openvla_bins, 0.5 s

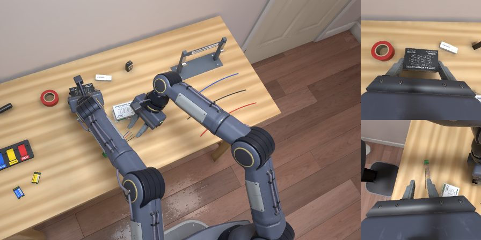R -152 32 1108, -51 63 58, -68 -71 17, 31. L -358 -91 1218, -35 -28 89, 92 -27 28, 86. Camera 1956, 17 -38 -91

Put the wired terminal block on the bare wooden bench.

128 128 128 128 128 128 71 125 128 141 128 128 128 176
